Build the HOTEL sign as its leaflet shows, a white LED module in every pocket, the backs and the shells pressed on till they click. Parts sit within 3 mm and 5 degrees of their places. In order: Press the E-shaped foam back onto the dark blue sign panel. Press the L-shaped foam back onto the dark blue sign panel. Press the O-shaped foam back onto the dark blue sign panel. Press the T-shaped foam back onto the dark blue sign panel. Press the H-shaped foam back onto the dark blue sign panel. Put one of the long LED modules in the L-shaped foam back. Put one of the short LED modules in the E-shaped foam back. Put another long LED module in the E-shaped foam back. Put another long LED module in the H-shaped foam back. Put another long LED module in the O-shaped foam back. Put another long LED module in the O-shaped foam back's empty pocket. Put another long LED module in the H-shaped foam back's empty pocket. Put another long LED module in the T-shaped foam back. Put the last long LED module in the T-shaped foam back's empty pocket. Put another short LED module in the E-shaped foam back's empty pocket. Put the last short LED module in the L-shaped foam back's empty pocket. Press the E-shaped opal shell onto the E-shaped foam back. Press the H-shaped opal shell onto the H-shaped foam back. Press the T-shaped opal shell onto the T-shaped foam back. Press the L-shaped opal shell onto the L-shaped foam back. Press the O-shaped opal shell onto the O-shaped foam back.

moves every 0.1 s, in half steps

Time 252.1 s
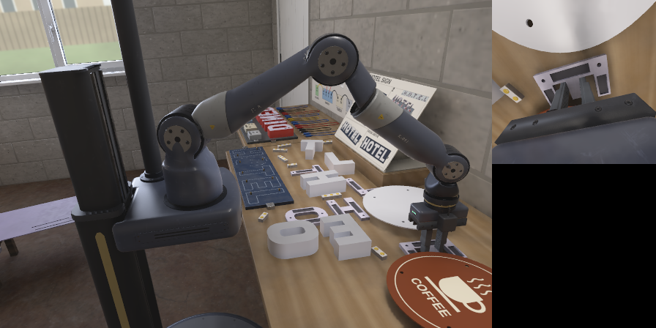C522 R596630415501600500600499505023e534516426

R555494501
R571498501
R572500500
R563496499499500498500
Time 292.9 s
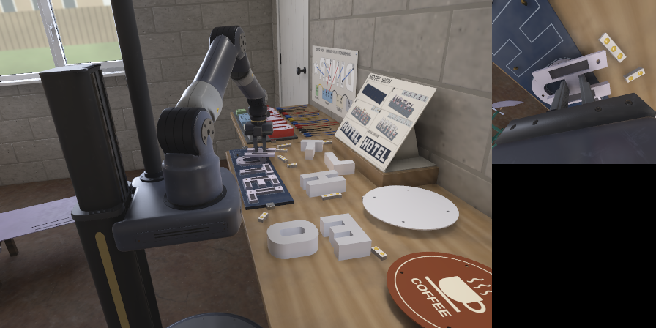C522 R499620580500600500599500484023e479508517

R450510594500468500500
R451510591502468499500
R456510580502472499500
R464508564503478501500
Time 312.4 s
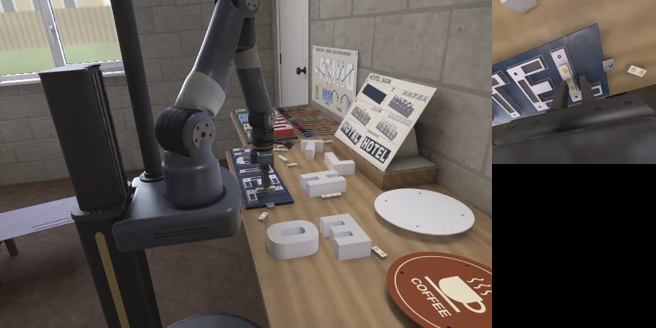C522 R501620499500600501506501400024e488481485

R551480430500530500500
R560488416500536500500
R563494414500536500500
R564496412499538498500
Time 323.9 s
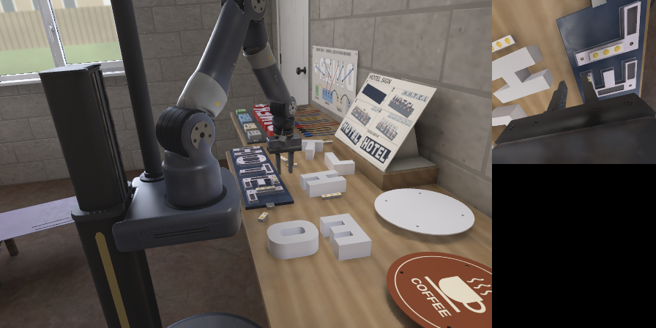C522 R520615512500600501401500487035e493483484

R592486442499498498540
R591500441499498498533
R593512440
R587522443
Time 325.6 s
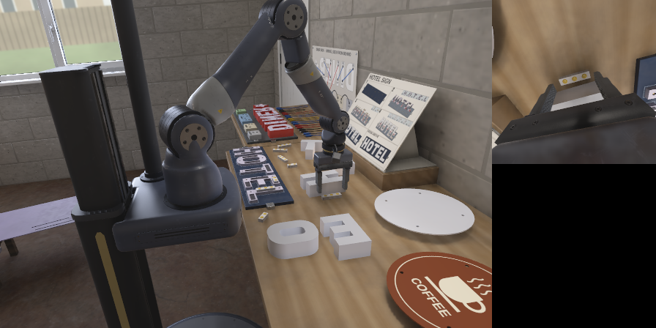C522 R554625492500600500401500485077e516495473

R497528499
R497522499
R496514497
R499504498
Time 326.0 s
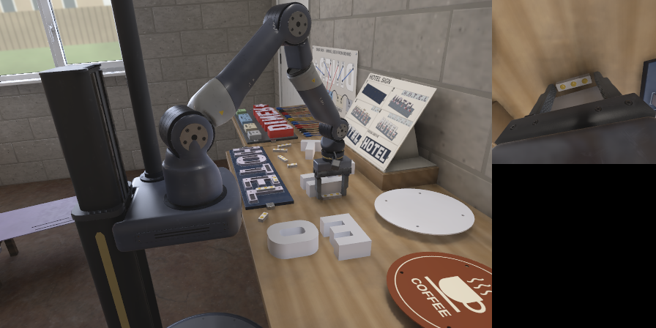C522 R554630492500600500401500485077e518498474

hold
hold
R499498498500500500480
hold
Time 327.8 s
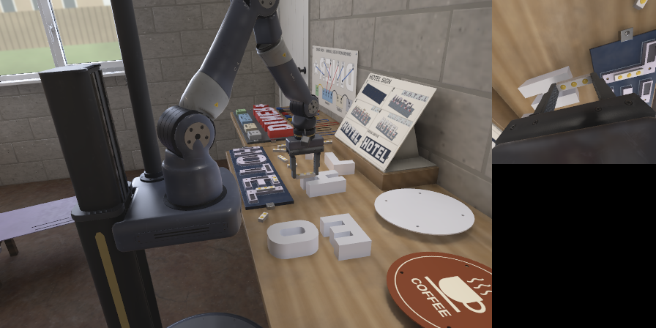C522 R531613499501600500401501486065e498481475

R418510564
R421516569501502502500
R422520571
R427522568
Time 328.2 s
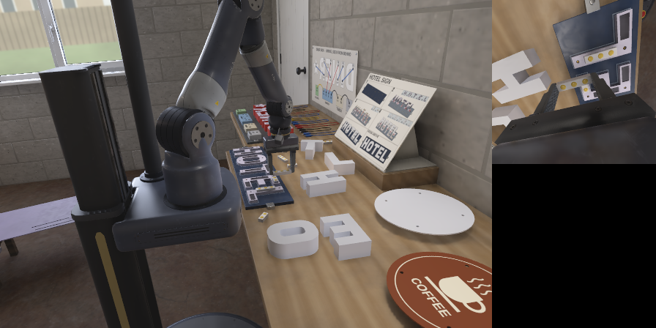C522 R514616514500600500401500487065e490482486

R426524566
R434522555503502501500
R446522542
R464518526
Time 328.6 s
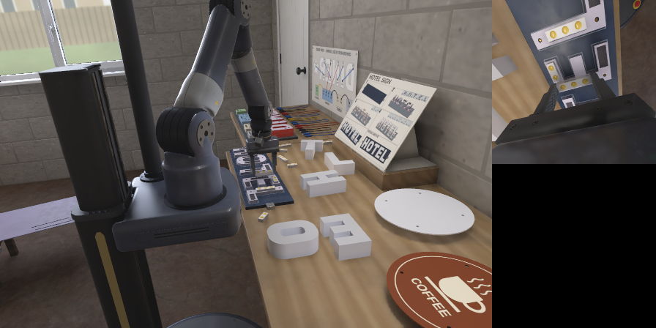C522 R499621526500600501401500488065e483486496

R478514514
R489510506500500500500
R497508499
hold
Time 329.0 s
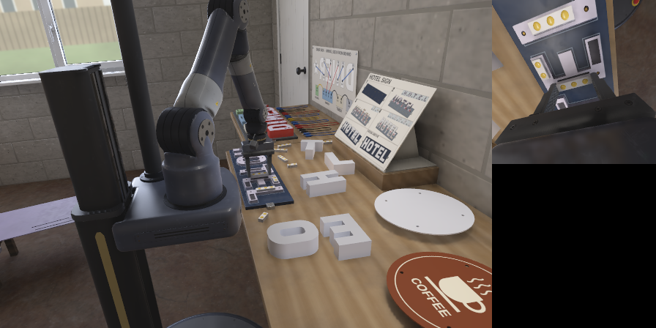C522 R497624528500600501401500488065e482488499

hold
R499500498
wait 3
R500500500
R500504500
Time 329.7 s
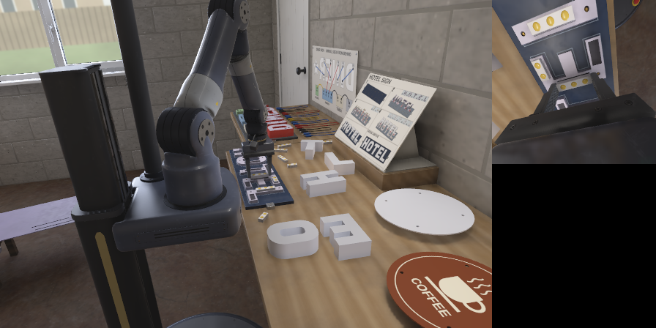C522 R497624528500600501401500488065e482489499

R499506498
R499506498
R499506498
R499506498
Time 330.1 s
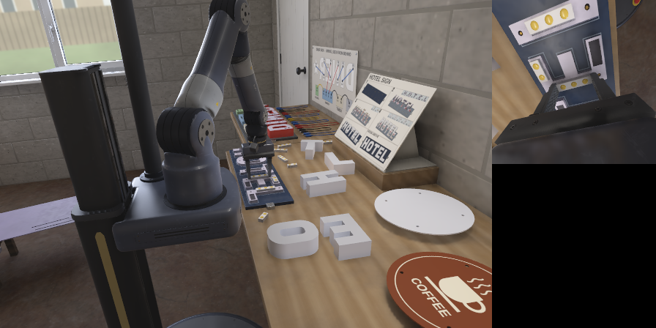C522 R496626528500600501401500488065e482490500

hold
hold
R499498498
hold
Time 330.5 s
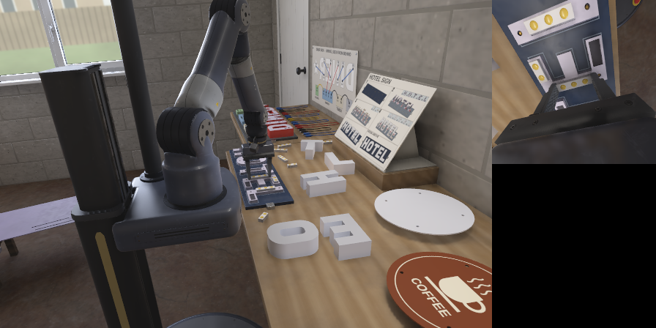C522 R496626528500600501401500488065e482490501

hold
hold
R499500498500500500510
R499500498500500500509
hold
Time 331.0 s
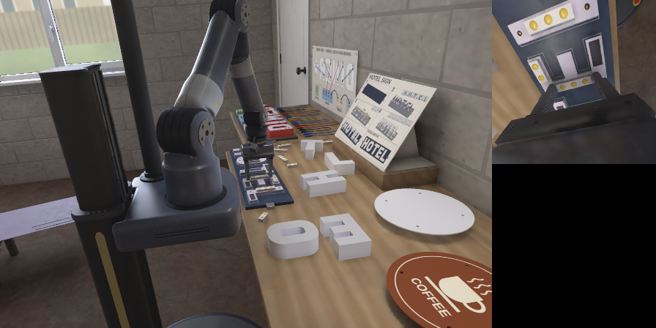C522 R496626528500600500401500488074e482490501

hold
R501494497
R502480499
R512470501
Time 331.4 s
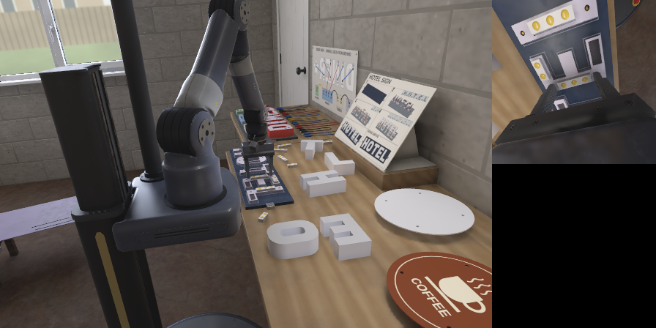C522 R497624528500600500401500488074e482489500

R535472502
R556480504501500502460
R567490507501500502460
R563498508500500500460
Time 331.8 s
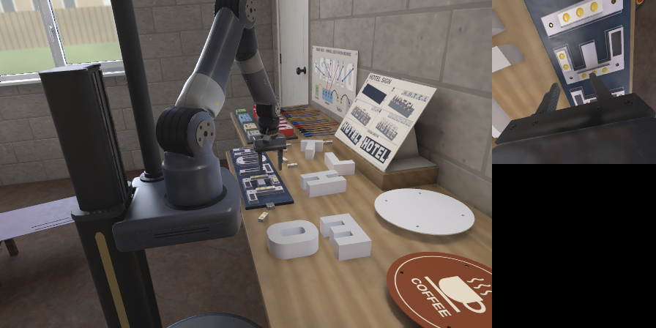C522 R507620530499600501401499488060e487488496

R546504505499500498466
R528504501
hold
R502500499
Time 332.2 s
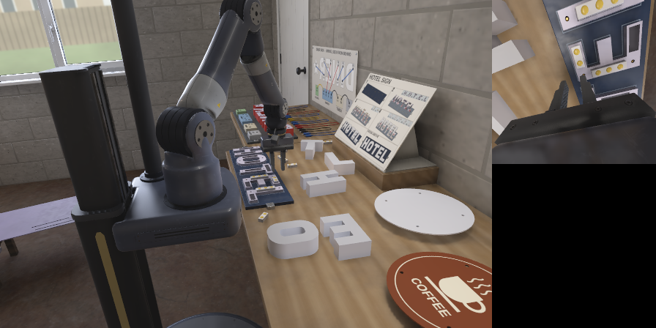C522 R514621531500600500401500488026e490490496

hold
hold
B500501500
B502507500
R499498498 B506517500
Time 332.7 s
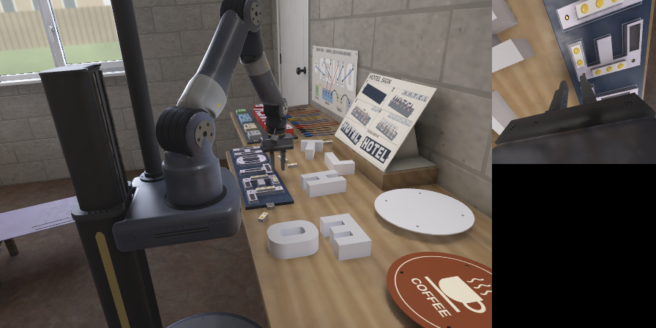C522 R514621531500600501401500488026e490490497

B509527500
B511536500
B514544500
B516551500
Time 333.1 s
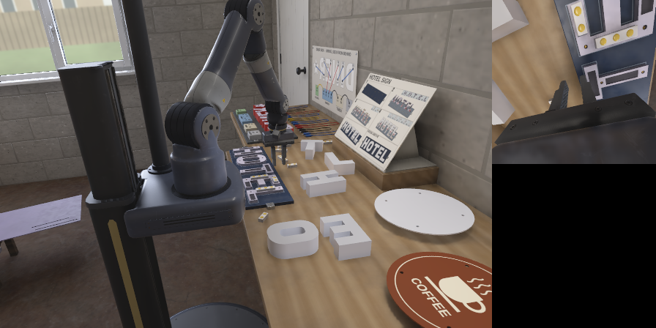C522 R517621547500600501401500488026e493490513

B518557500
B519561500
B520563500
B521565500
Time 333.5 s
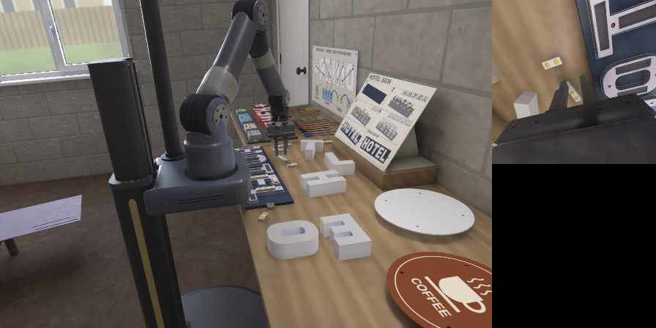C522 R522621574500600501401500488026e498490539

B521564500
B520562500
B518558500
B517554500
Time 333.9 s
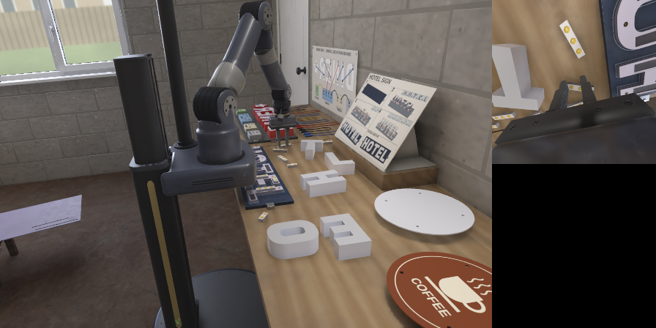C522 R527621601500600500401500488026e503490567

B515548500
B513540500
B510530500
B506521500
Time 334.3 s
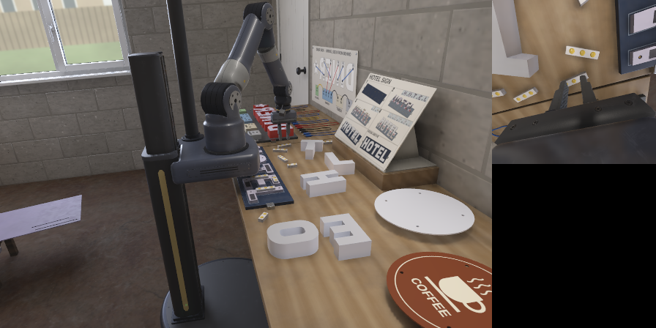C522 R530621620500600500401500488026e507490585

B503511500
hold
hold
hold
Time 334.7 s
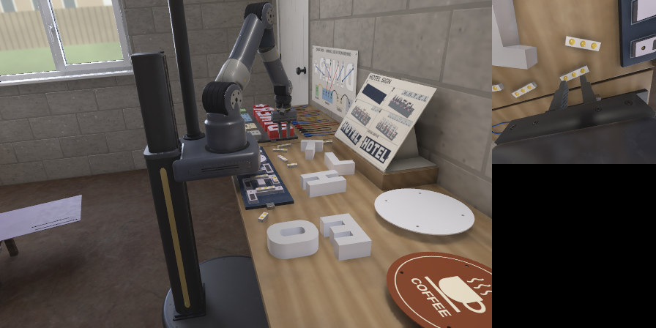C522 R531621622500600500401500488026e507490588

hold
R517500502500490500500
R540500504500480500500
R567500507500466500500
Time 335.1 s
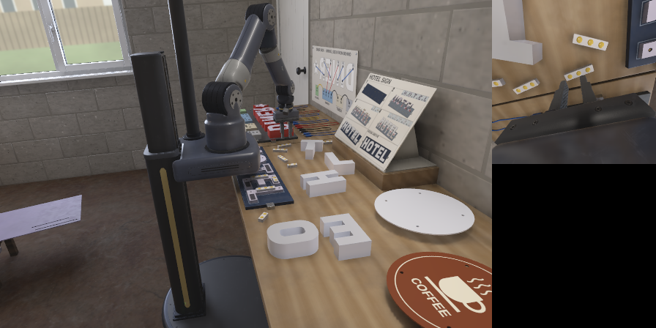C522 R533621623500600500402500483026e509491588

R589500510500454500500
R603500511500446500500
R609500513500444500500
R609502514500444500500
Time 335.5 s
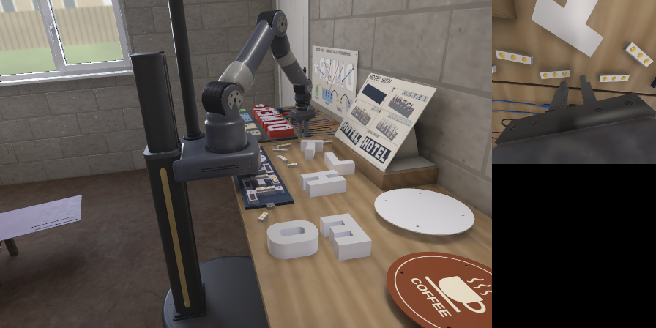C522 R553621626499600500414500450026e520499587

R609502514502444499500
R607502514502442499500
R607500514502442499500
R609502514501442497500
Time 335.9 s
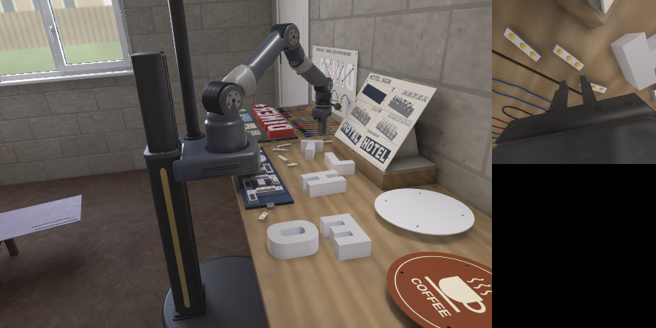C522 R580621630499600501447500415026e531511587

R607504514499444498500
R591506510500452500500
R574504508502462499500
R551502507502474499500
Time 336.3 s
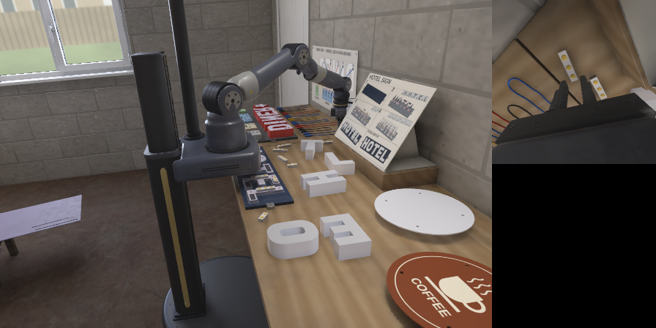C522 R599623632499600500477500403026e540529587

R530504505501484497500
R512504501501492497500
R502500499
hold
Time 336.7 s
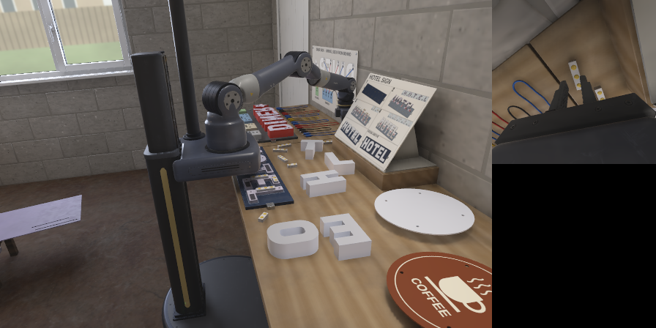C522 R605624633500600500488500401026e541535587

hold
R499498498
hold
R498500496
R498512492500502500500
R501524488
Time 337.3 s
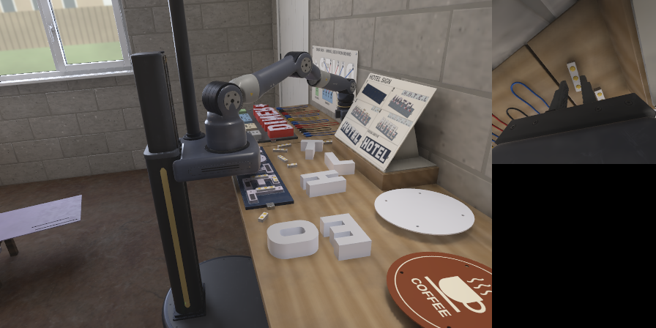C522 R605626632500600500487500401026e541535587

R502528490
R500522496
hold
R497502499
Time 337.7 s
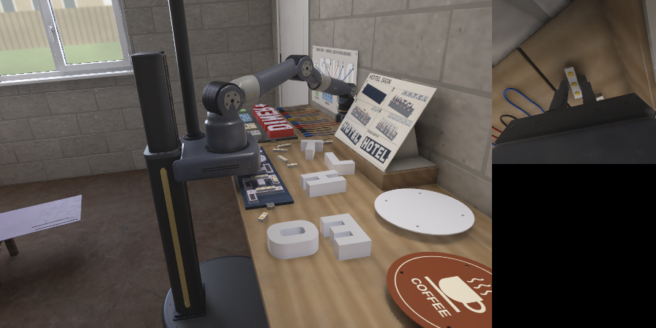C522 R605630632500600500487500401026e542538587

R497498499500500500482
hold
hold
R498498496
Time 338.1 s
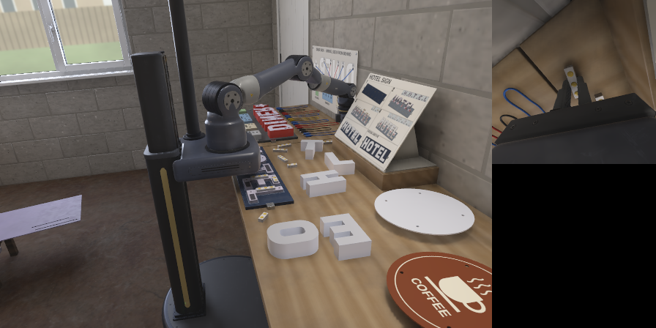C522 R605630632500600500487500401015e542538587

hold
hold
R497494499
R487482498
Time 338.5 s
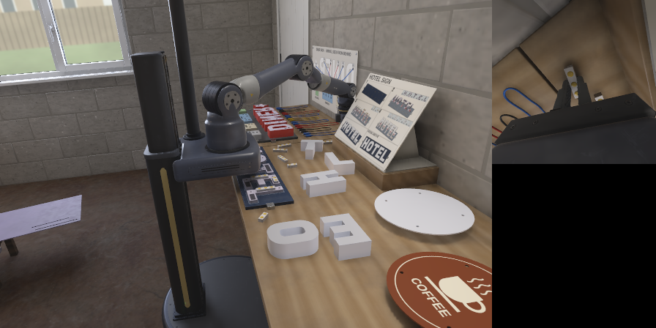C522 R605629632500600500487500401015e542538587

R472470494
R445462491500496500500
R417464488500494500500
R399472484500494500500
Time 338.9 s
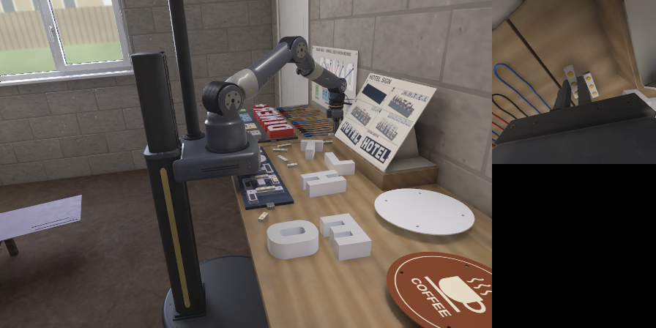C522 R591622630500600501490501401015e537521586

R392482480501494502500
R389488479501494502500
R388492480500494500500
R389496479498492501500
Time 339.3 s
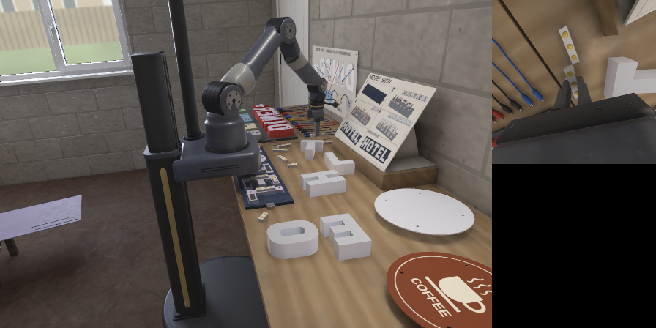C522 R570621626500600501494501400015e526504586

R388498480499492503500
R388498480501494502500
R390496481500494500500
R389496479498492501500
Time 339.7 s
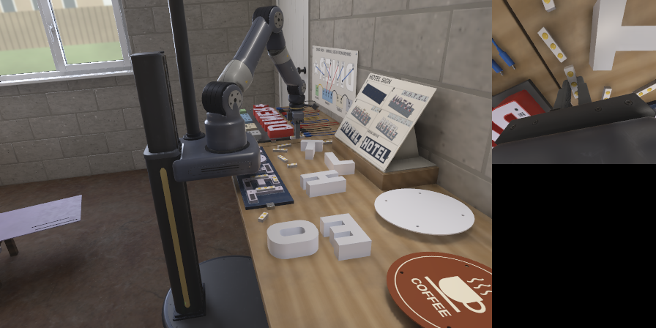C522 R543621622500600500500500400015e515494586

R388498480498492501500
R389498479501494502500
R389498479501494502500
R389498479501494502500
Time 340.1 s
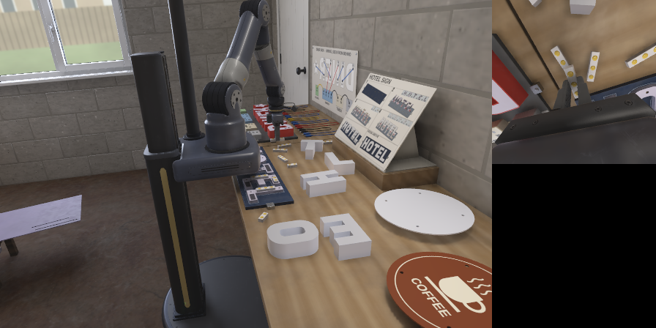C522 R519621618500600500505500400015e503487587

R388500480500492500500
R389500479500492500500
R395502481501494502500
R407506483499496503500
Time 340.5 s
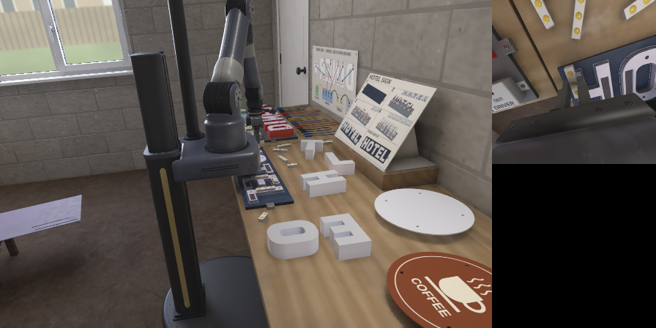C522 R496621614500600500510500400015e489483589

R423506487498496501500
R448506491500496500500
R471508493
R486508496
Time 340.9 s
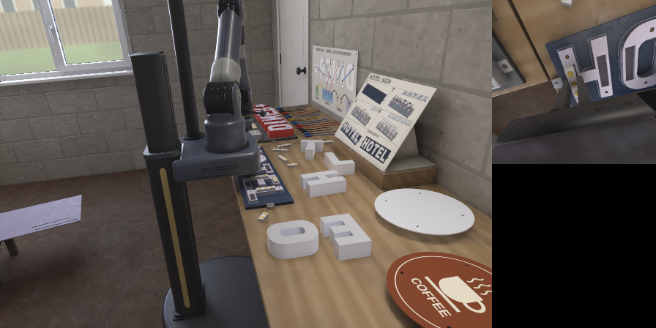C522 R486623612500600500512500401015e482483592

R496504497501500502500
R500502500
hold
hold
R501500497
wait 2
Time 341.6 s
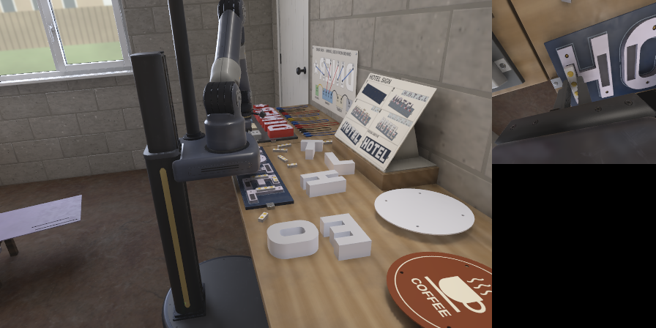C522 R486624612499600500512501401015e482484593

R500500496
R499502494500498500500
R500502496
R501502497
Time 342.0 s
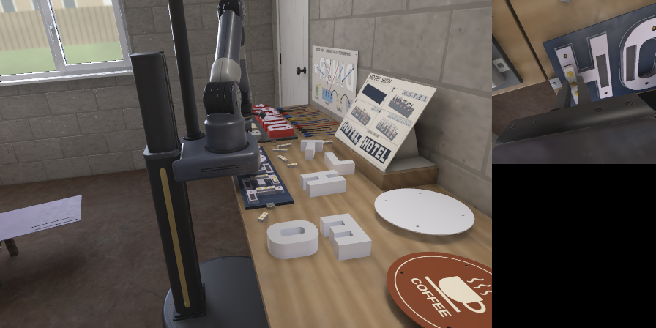C522 R485624611500600500513500401015e482484593

R501504497
R499508498
R500508500
R500506500
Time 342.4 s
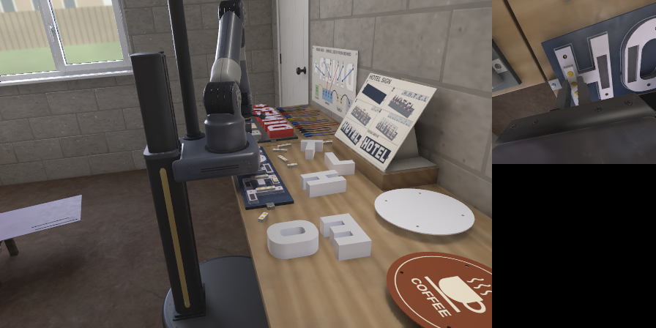C522 R485626612499600500513500401015e482486594

hold
hold
R501500497500500500510
R501500497500500500509
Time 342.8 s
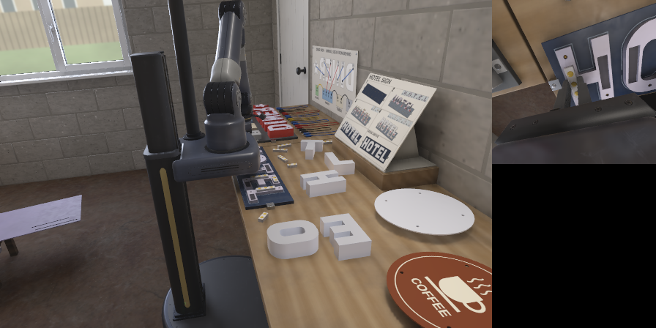C522 R486626612500600500513500401015e482486595

hold
hold
R500490500
R503474501
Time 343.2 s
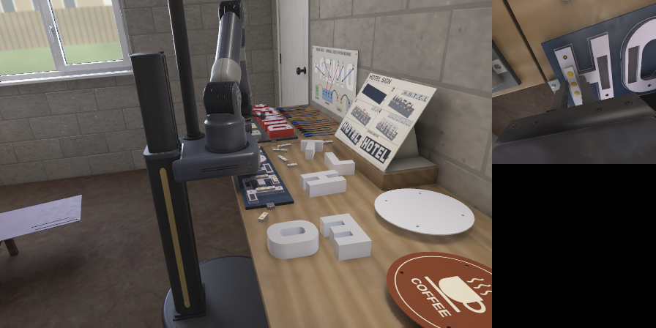C522 R486626611500600500513500401024e482485594

R519464506500502500500
R547462516
R573472527500502500503
R591486531500504500500
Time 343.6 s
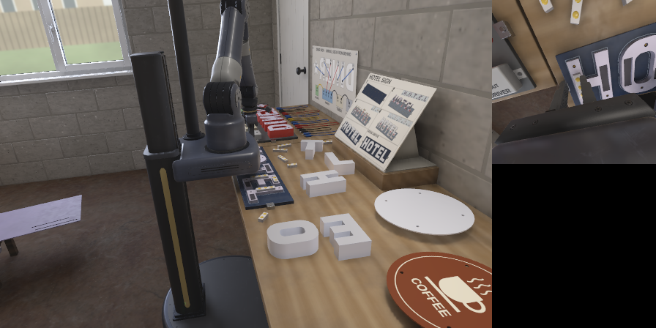C522 R495618615500600500512500401027e486481588

R603496532
R606504530500502500500
R606508525500504500500
R606508521
